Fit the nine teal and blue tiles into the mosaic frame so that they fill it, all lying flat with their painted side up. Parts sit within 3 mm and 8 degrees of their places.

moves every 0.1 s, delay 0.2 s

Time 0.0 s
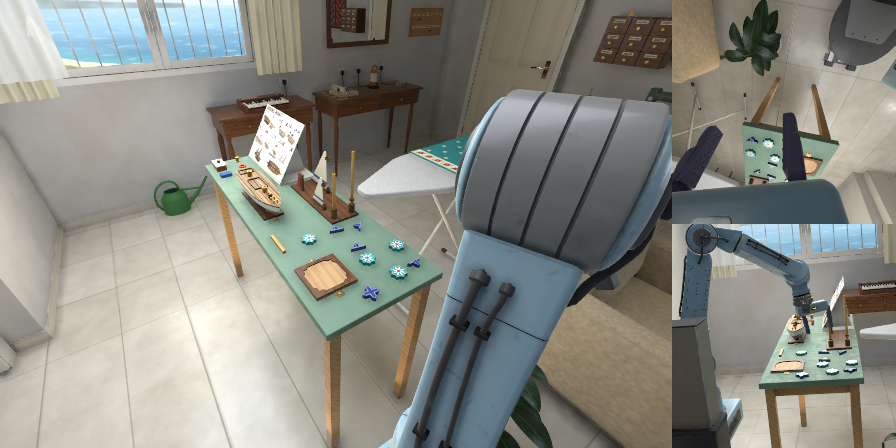C535 R591611352515599503443511419072e538524295

hold
B505500500
B518501500
B533501500
B541501500
B541501501
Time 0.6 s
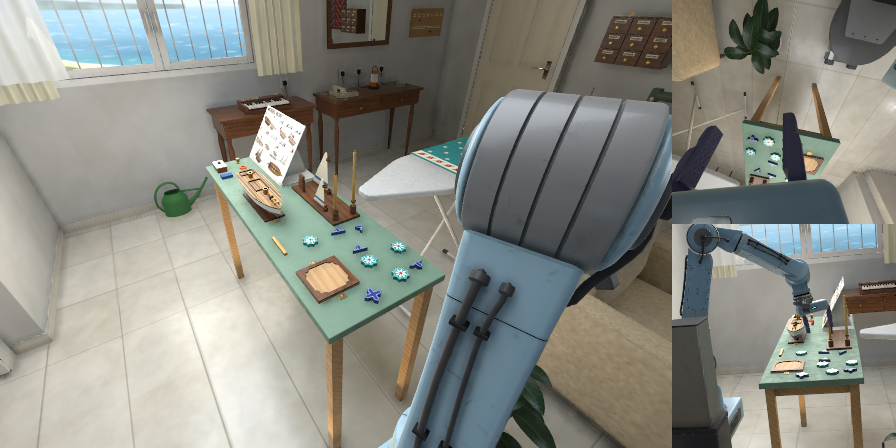C535 R591611352515599503443511419072e538524294

B525501501
hold
hold
hold
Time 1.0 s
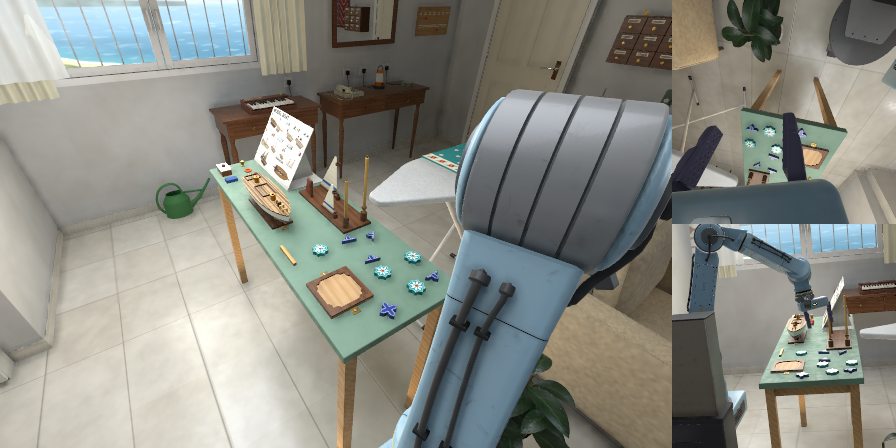C536 R591611352515599502443511419072e538524294

hold
hold
hold
hold
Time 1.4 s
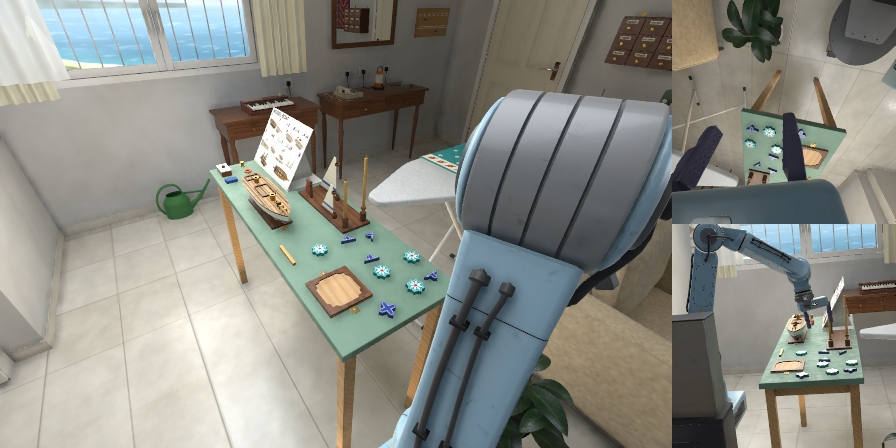C535 R591611352515599503443511419072e538524295

hold
R502501501500500499500
R504502503500499498500
R507504506499499496500
R511506509499499495500
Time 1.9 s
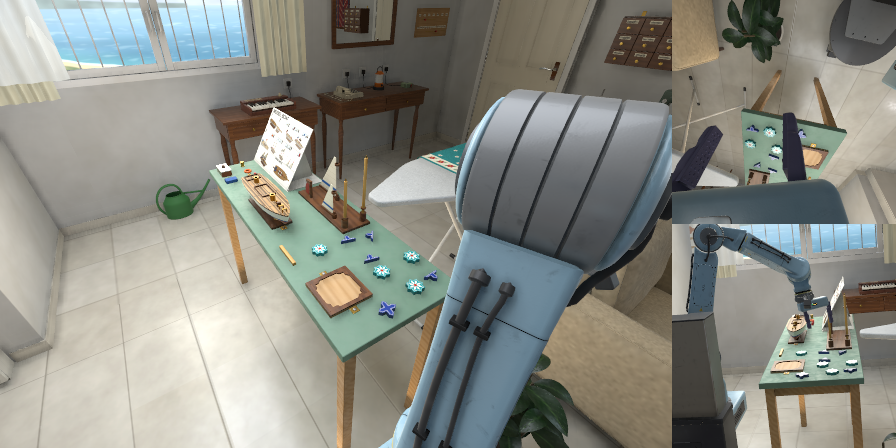C535 R592611352516599503443511419072e538524295

R514508512499498493500
R516509515498497491500
R517509519498496490500e500507525
R519511523499495488500e499508528
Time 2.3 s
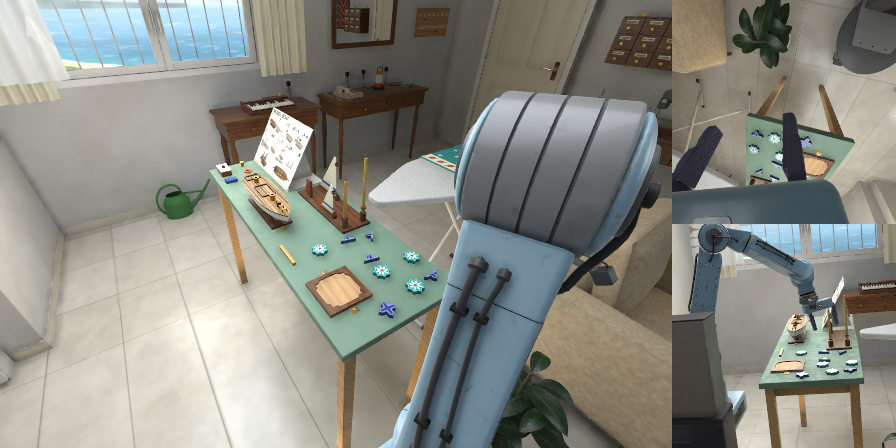C535 R596613356523597502446515417072e539525300

R520511526499493487500e499510530
R519511529500492486500e497512532
R517512535500490485500
R514511539500488485500
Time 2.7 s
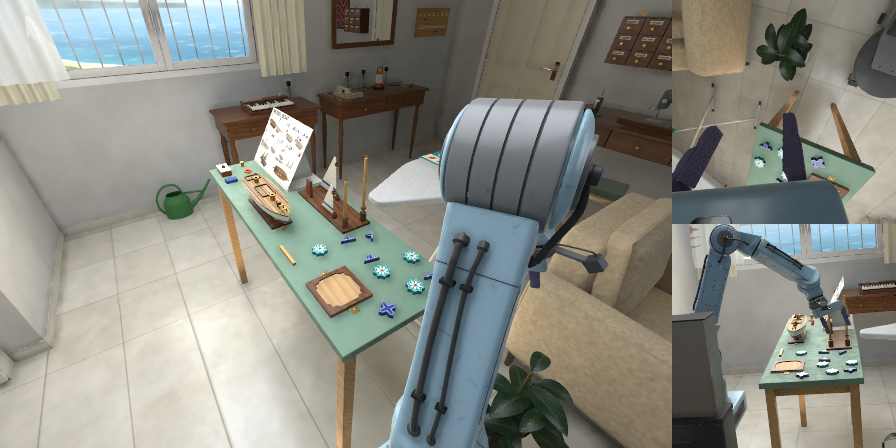C535 R604618365539592502455521413072e539529312

R511511542500487485500
R506511545501485485500
R500512549501483486500
R494512551501481487500
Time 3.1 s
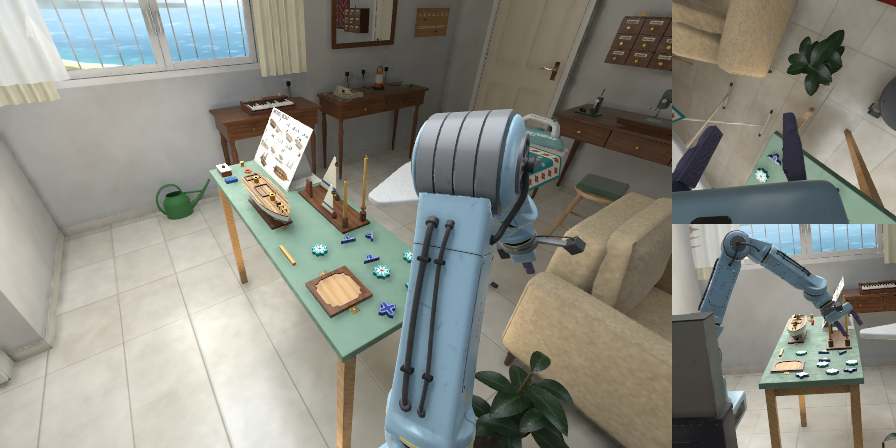C535 R611623382557581510476529407072e536536327

R487513552500480488500
R480514552500479489500
R474516551499477491500
R468517548498477492500
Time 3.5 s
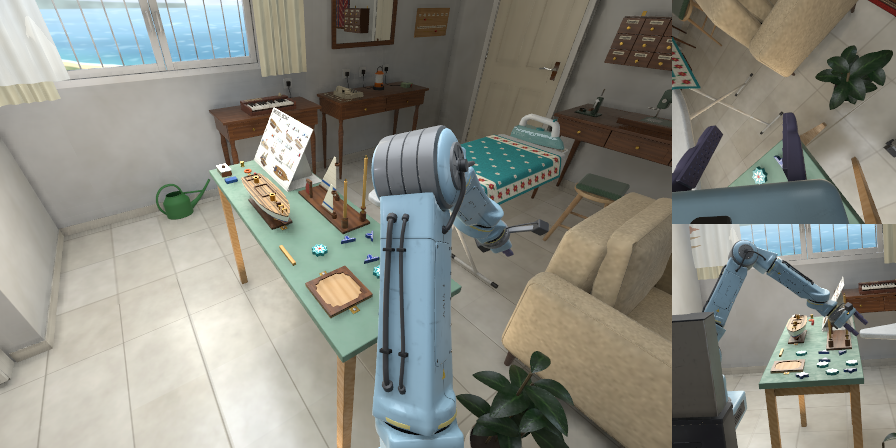C535 R608628404567569528508531405072e528546343

R464518544497478493500
R460520541495478494500e468530519
R459521535494479496500e468530515
R459521528494481497500e468529512
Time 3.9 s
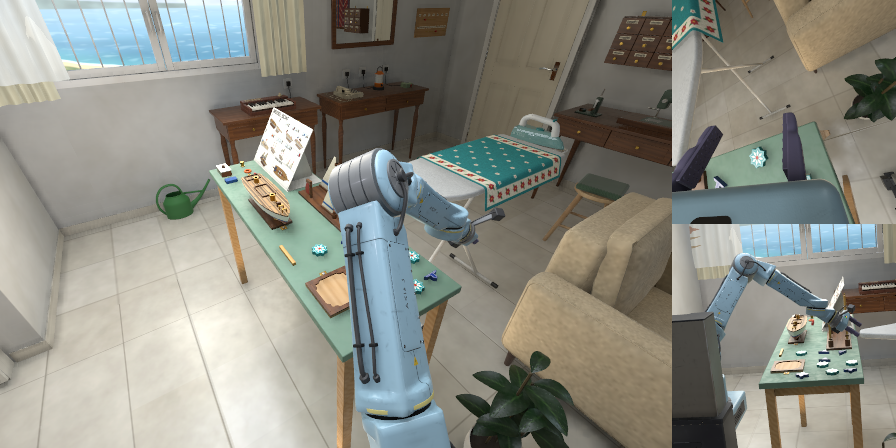C535 R595636425562562548542525413072e514560355

R458521524493482497500e469528510
R462519519493484497500e472526507
R465519514493486498500e475524505
R468518511493487498500e478522503
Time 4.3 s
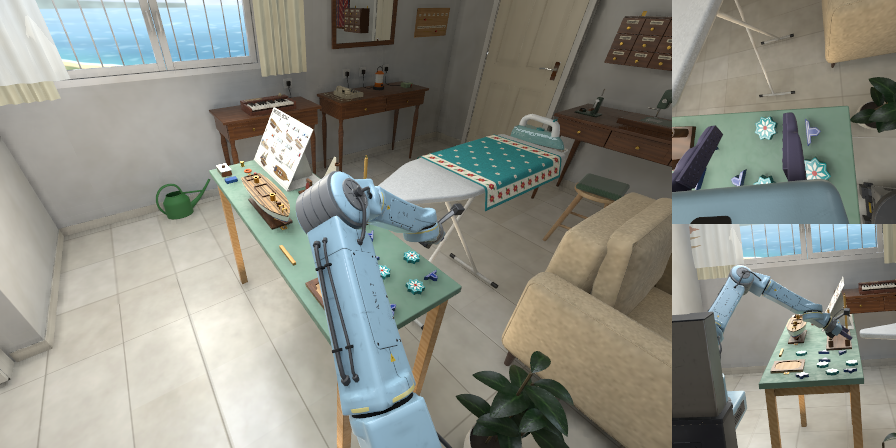C535 R576645438549564559568514428072e500572360

R472516508493489499500e481519502
R477513505494492499500e484515501
R483509503496494499500e488511500
R487508502497496499500e491509500
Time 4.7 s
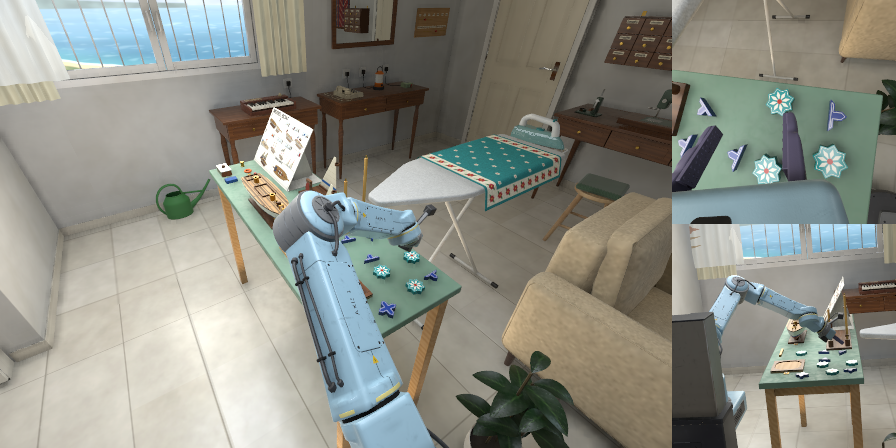C535 R562653443540569560581504441072e490582362

R493505501498498499500e495505500
Re498502500
hold
R500500500
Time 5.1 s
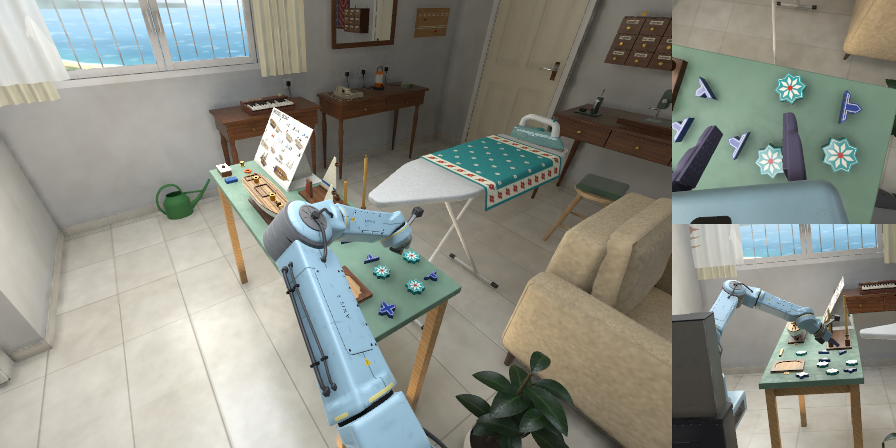C535 R556656444537572559585500447072e486586362

hold
R500500500500500500493
R508499504
R519499508499501501500
R530504513
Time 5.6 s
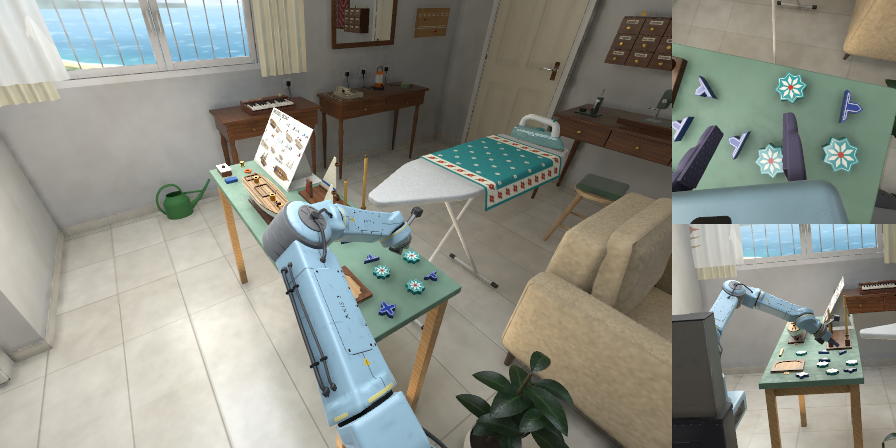C535 R556656444537572559585500447068e486586362

R535511517499502501500
R529523514498502501500
R520533509498502501500
R510531504e509525510
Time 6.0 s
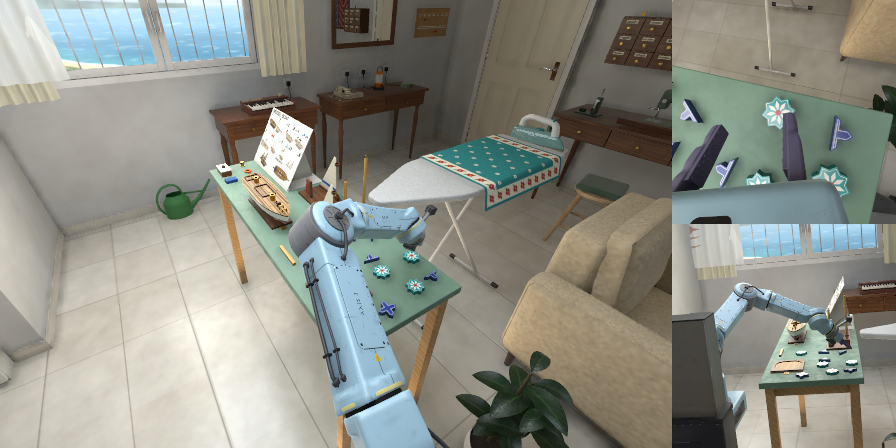C535 R569659450538573557583500445065e496590367

R504523501500501501500
R500512500
hold
hold
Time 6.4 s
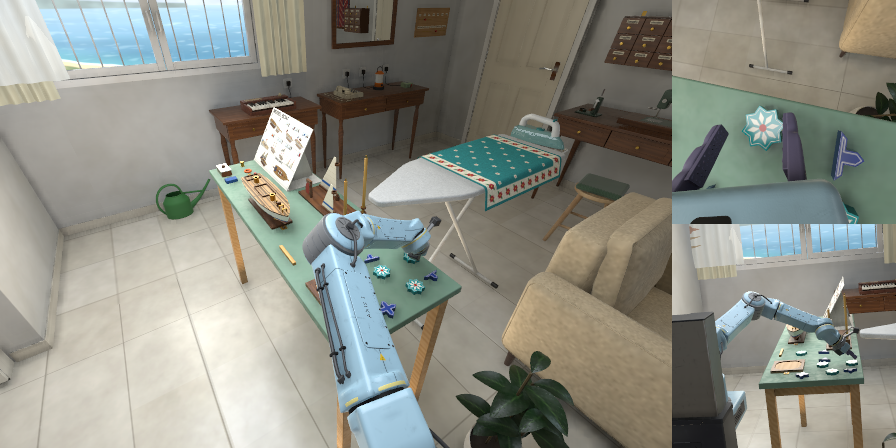C535 R573671452538575555582500443065e502599372

hold
R499506500500500499500
R498512500
R498513500
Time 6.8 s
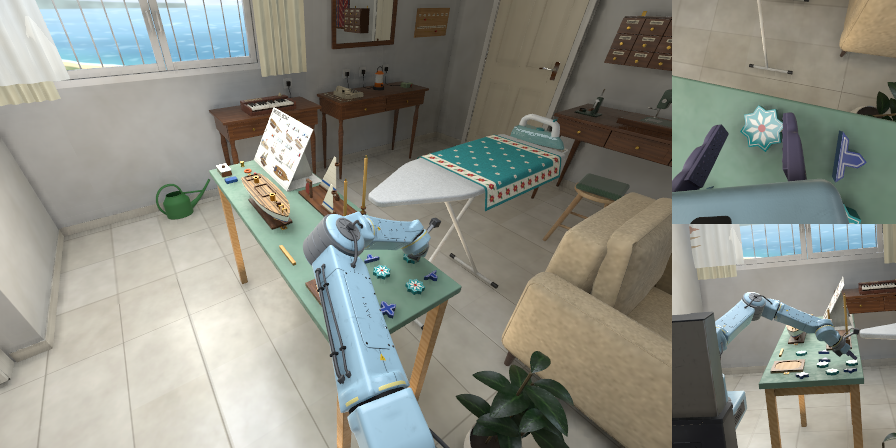C535 R573671452538574555582500443065e502600372

R500510500
R501506500
hold
hold
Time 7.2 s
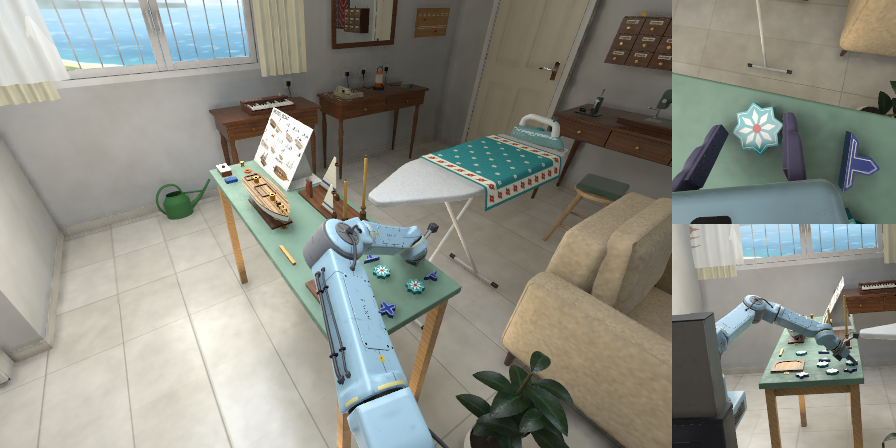C535 R573677452538574555582499443065e502603373

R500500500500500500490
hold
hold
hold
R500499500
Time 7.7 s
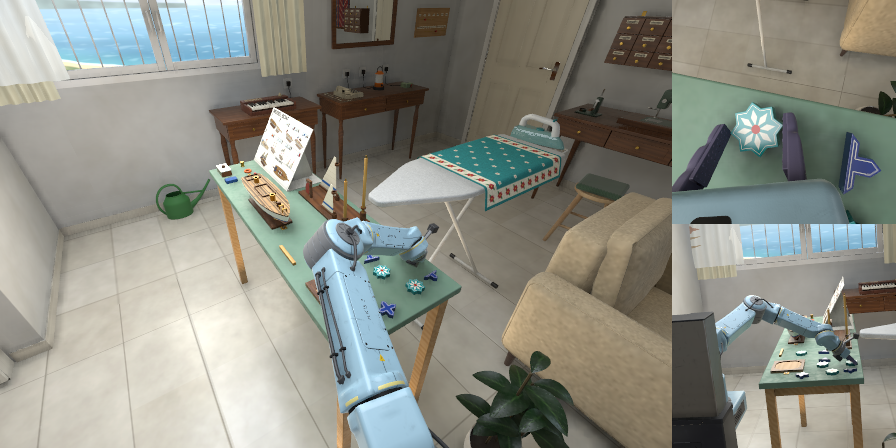C535 R573677452538574555582499443059e502604373

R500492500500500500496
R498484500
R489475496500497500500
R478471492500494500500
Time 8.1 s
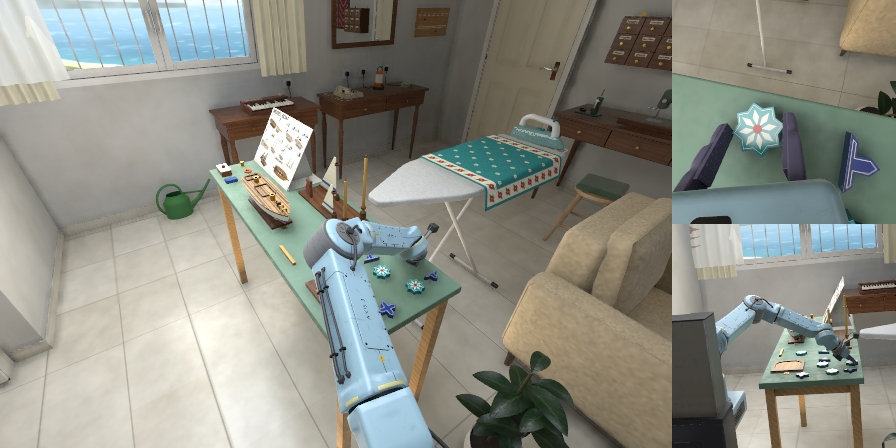C535 R573676452539574555582499443058e502603373

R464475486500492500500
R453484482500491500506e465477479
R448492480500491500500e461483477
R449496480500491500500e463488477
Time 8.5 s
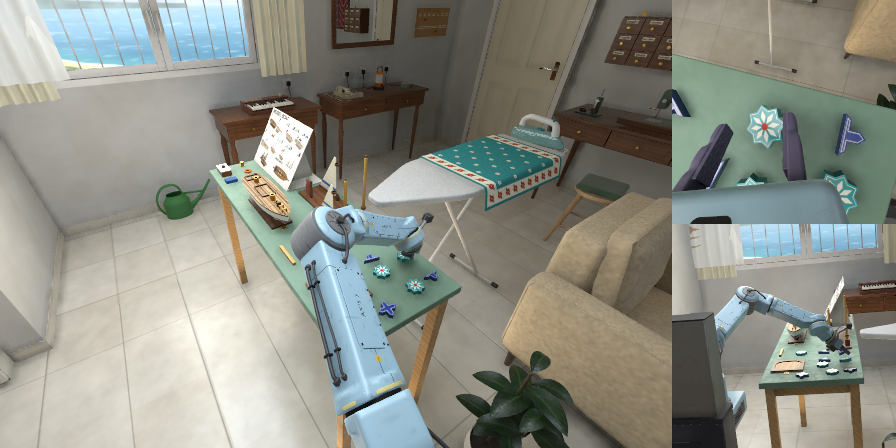C535 R564665448534574558586500450059e495592368

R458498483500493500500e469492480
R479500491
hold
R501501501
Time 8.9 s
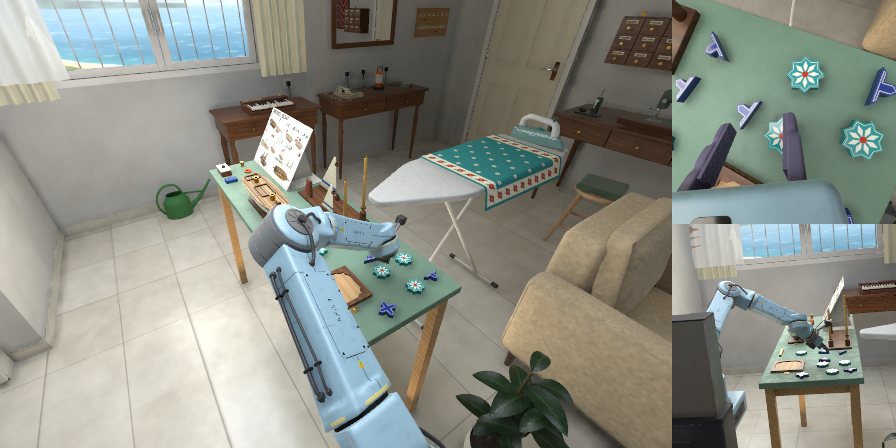C535 R542662440526574562592500461055e479586358

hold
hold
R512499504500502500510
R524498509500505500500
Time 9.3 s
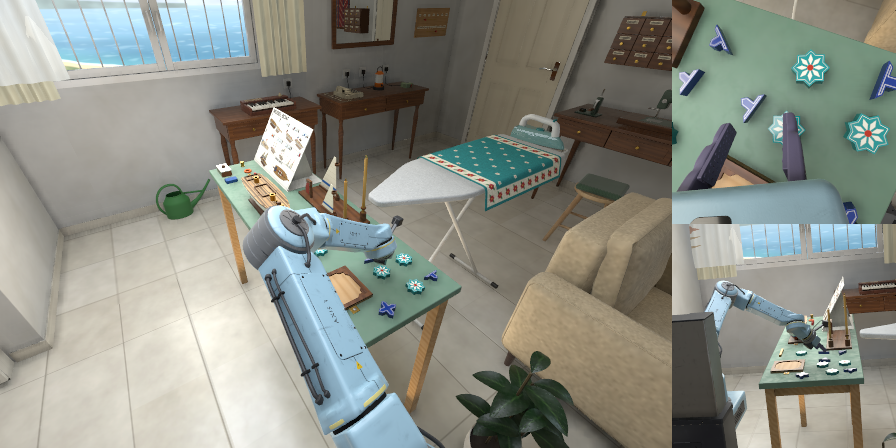C535 R541662439526574562592500462055e478586358

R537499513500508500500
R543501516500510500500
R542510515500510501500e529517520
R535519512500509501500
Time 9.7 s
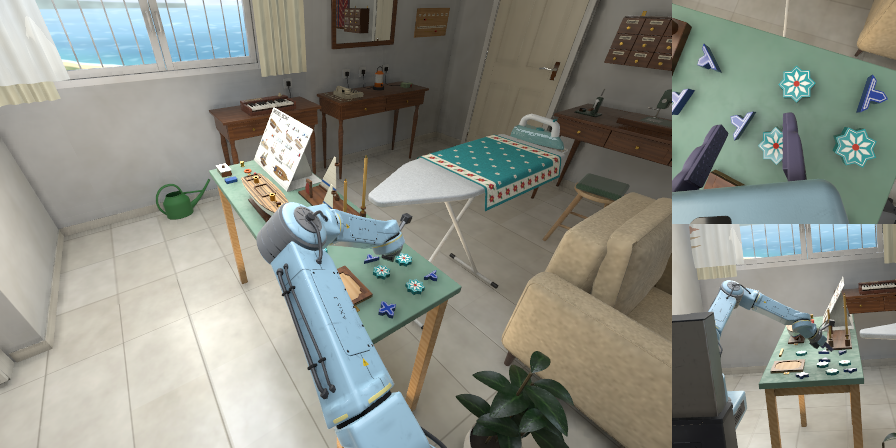C535 R551662443530574560589499455065e485586362

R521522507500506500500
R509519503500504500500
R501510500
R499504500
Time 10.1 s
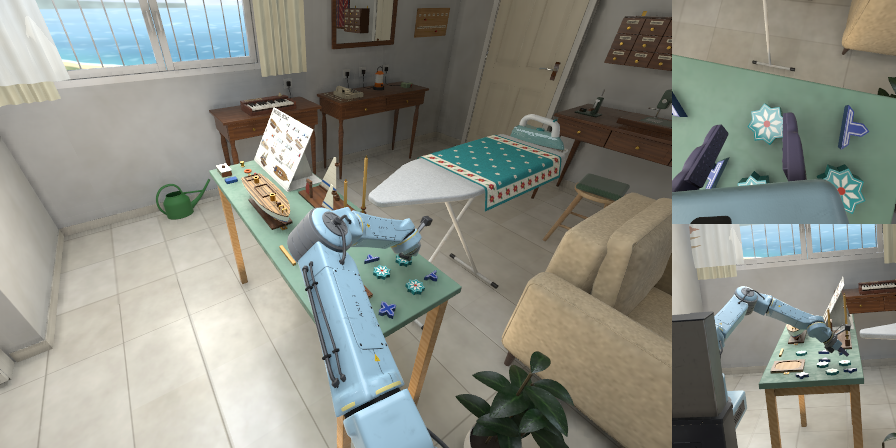C535 R566669448537574555583500444065e496595369

hold
hold
R499506501
R499512501500499499500
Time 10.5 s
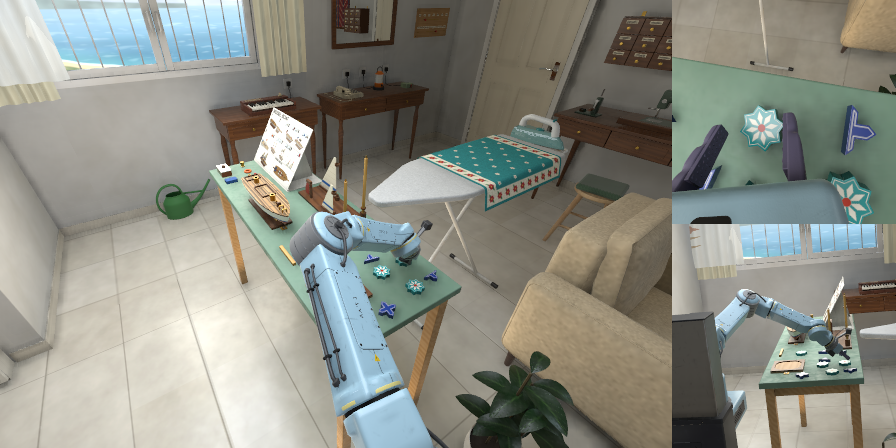C535 R566671449538574555582500443065e496597370

R499514501
R500511500
R500506500
R500502500
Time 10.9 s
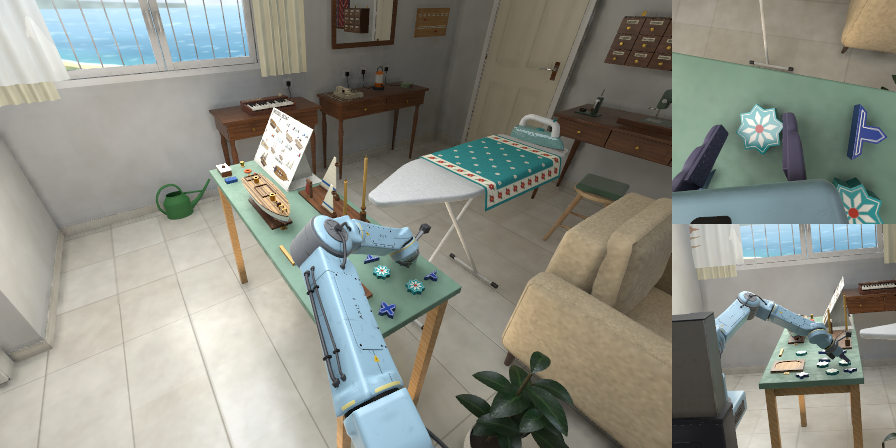C535 R566676449538574555582499443065e496600371

hold
R500500499500500500490
hold
hold
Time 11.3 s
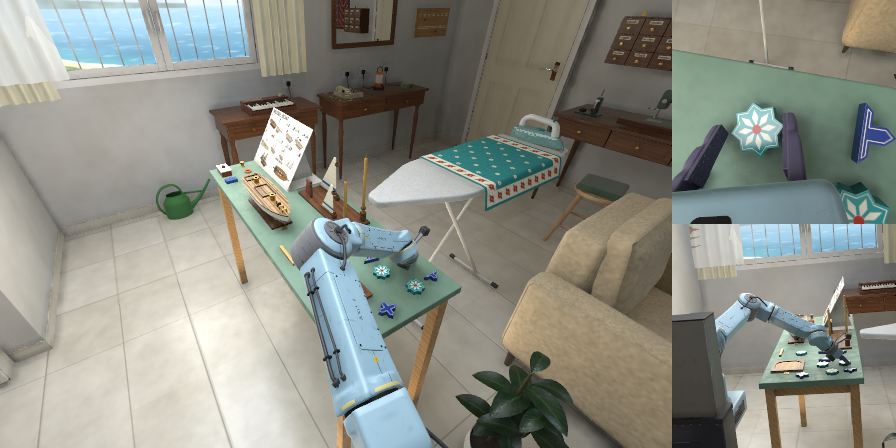C535 R566677449538574555582499443065e496601371

hold
R500498501
R500492501500500500496
R499484500
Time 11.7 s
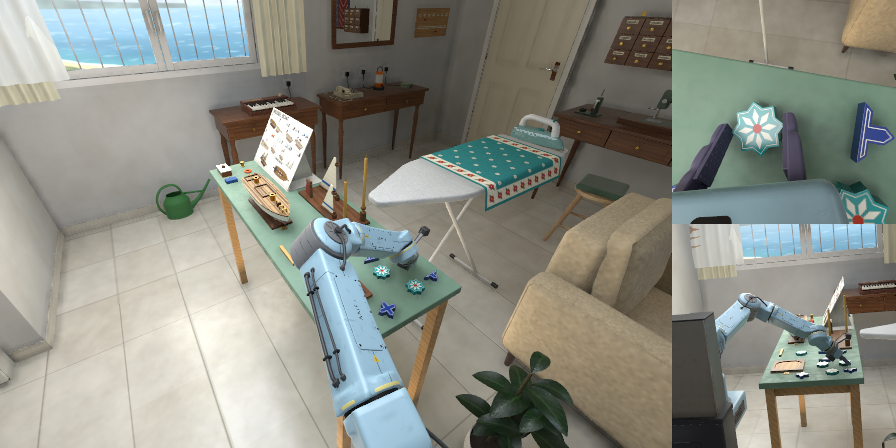C535 R566677449538574555582499443058e496601371

R492476496500497501500
R482472493500494501500
R469476488500492500500
R458484484500491500500e468482479
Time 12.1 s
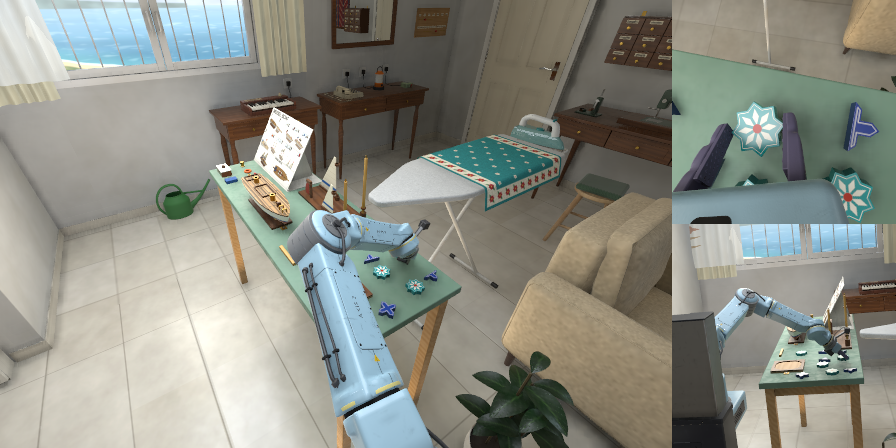C535 R563669448536574556584500446058e495596369

R454491482500491500500
R453495482500491500500
R453497482500491500500
R452499482500491500500
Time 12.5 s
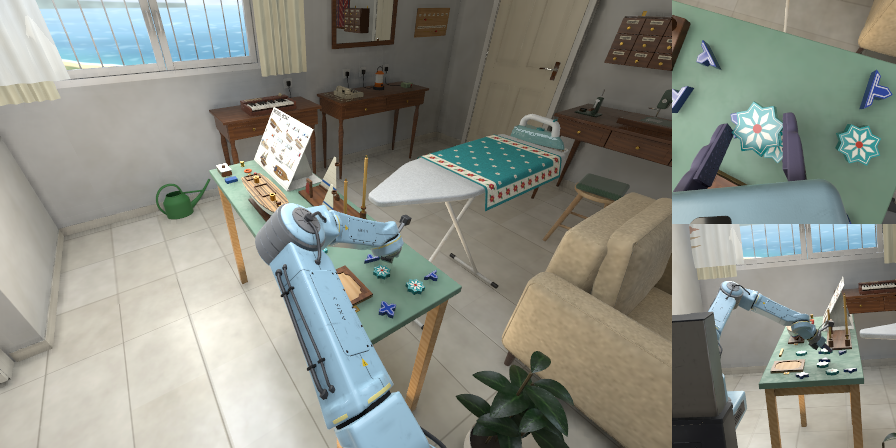C535 R545662441528574561591500458058e483586360

R452501481500491500500
R454503481500491500500e468501475
R460507484500492500500
R467511487500493500500
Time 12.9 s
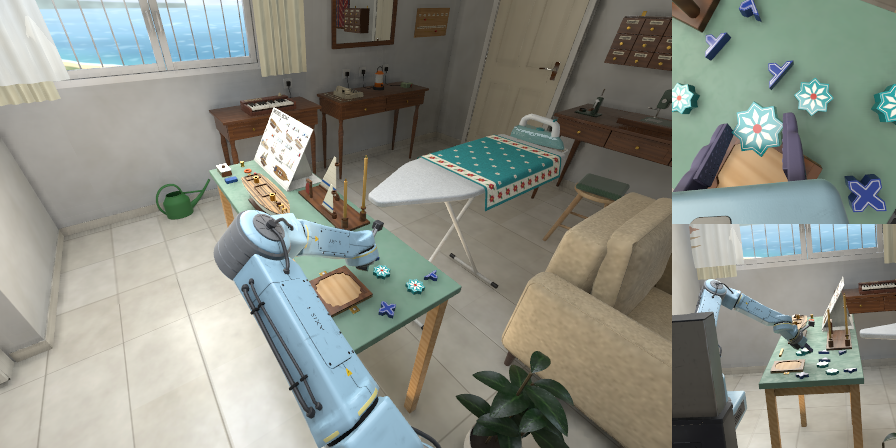C535 R524662432519574564596500471058e469583350

R482514493500496500500
R494515498
R500511500
hold
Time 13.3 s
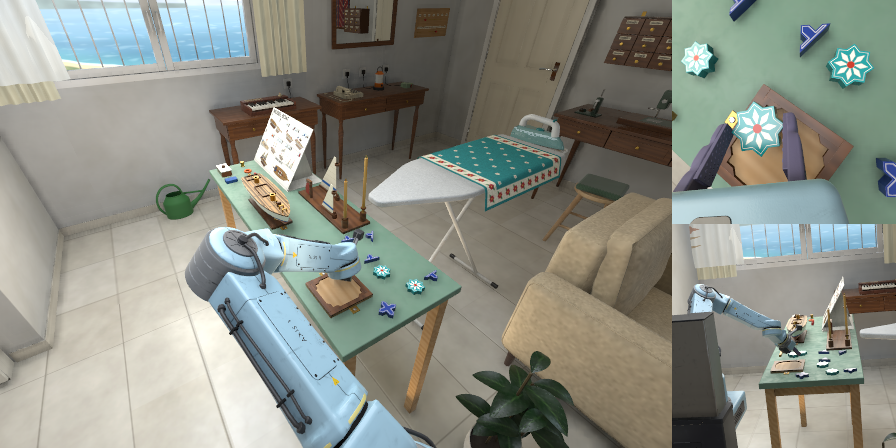C535 R513667427514574566598500479058e460587343

hold
hold
R500507500499499500500
R501514500499499499500
R501514500499499499500
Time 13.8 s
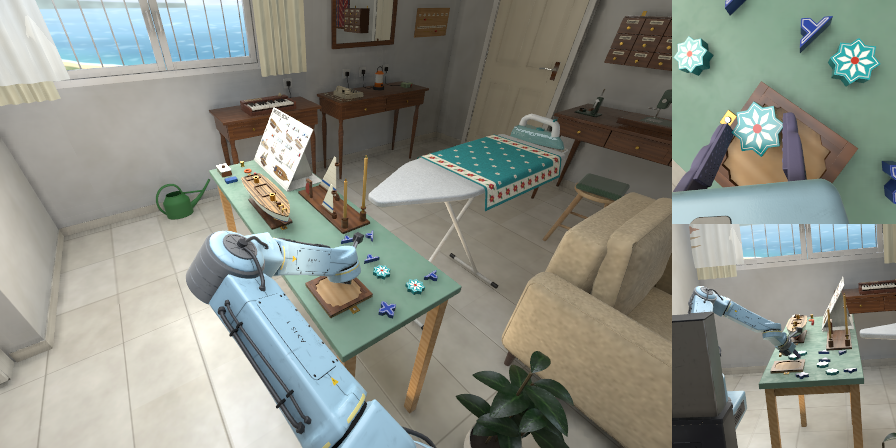C535 R513669427514574566598500479058e459589344

R500508500
R501505501
R501504502
hold
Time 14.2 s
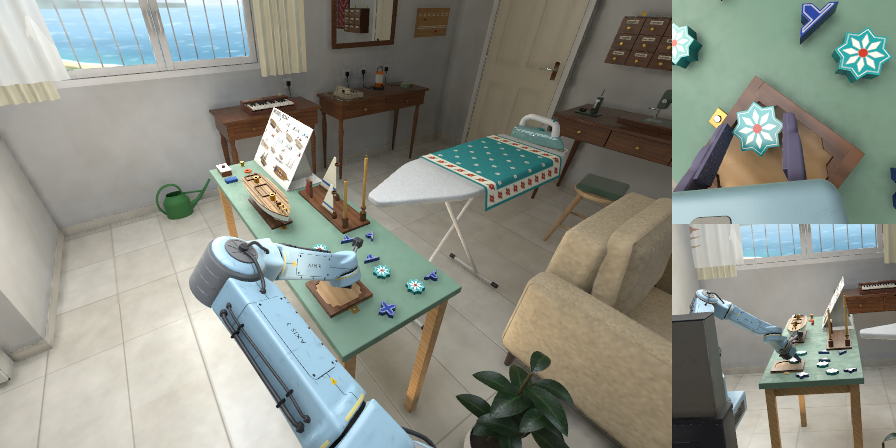C535 R513674427514575565598499481058e458593345

hold
R500500501500500500510
R500500501500500500505
hold
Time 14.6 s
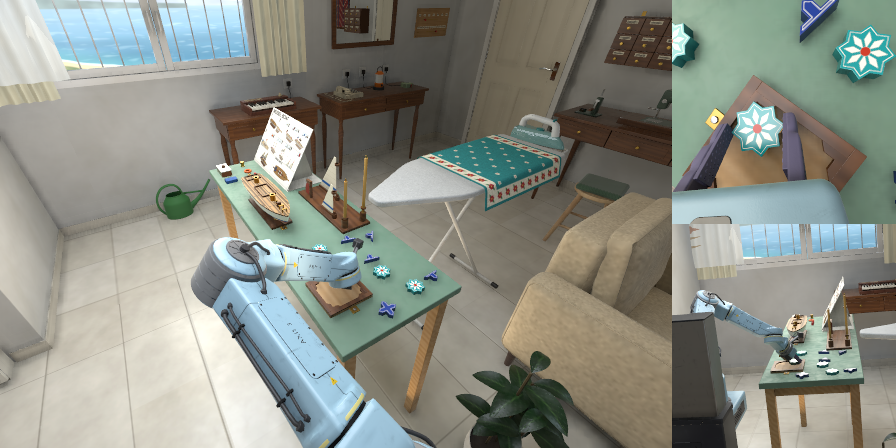C535 R513675428514575565598499481058e459594346

R500500500
hold
hold
R500498500
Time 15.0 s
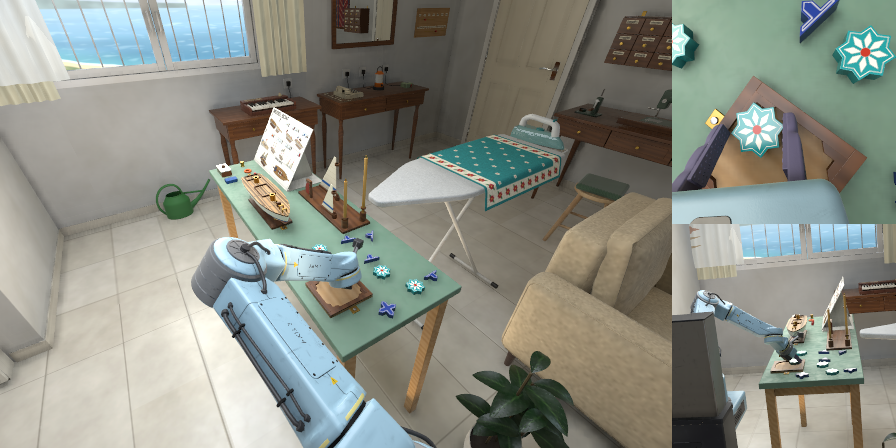C535 R513675428514575565598499481063e459594346

R501493500
R503486505
R506481513
R510482525501499500460
R514488536501498500460e524499520
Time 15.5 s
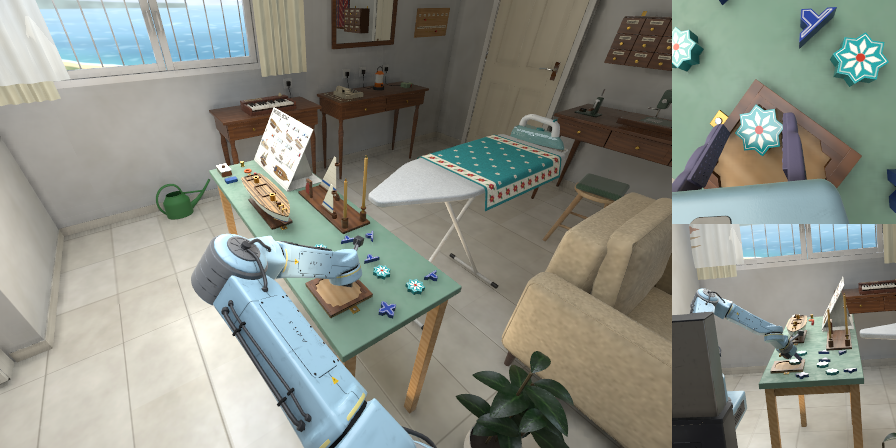C535 R514672429514575565598499481063e460591346

R518493543500498500460e529506526
R519497544500497500463
R519499545501497501500
R518500545501498501500
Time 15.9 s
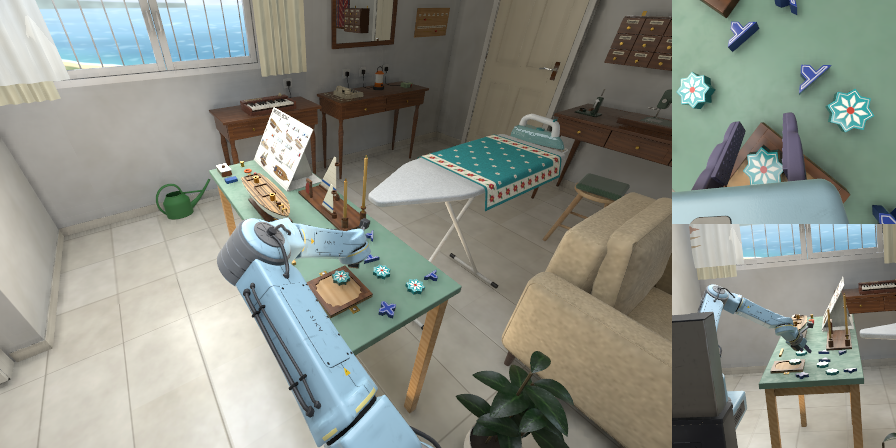C535 R519666443512574566598499483037e470589354

R519500545501498500500
R519502545501497500500
R518504543
R516506541500498501500
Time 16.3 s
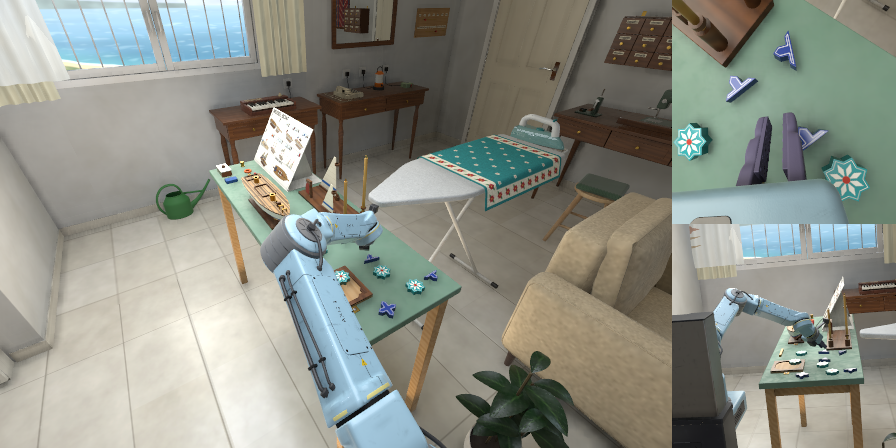C535 R528666463510574567599499486014e485596365

R512510532501498501500
R508513518
R502511508
R501506503500499500500
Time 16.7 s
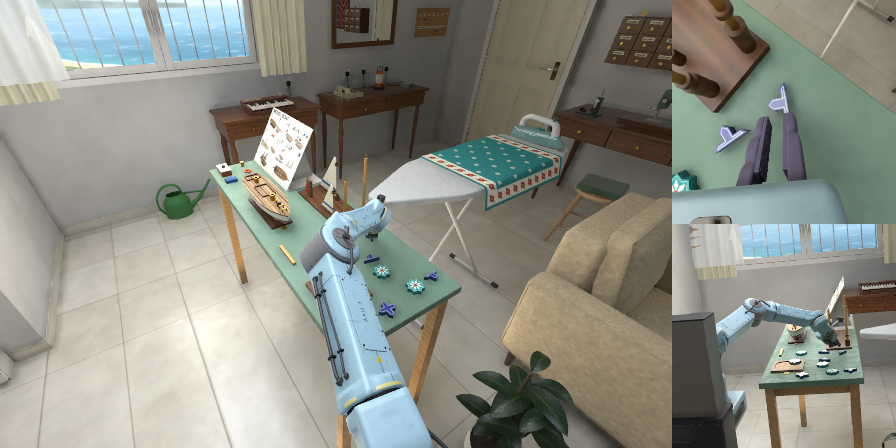C535 R535668480508573567599500489014e501608374

hold
hold
hold
R500506499
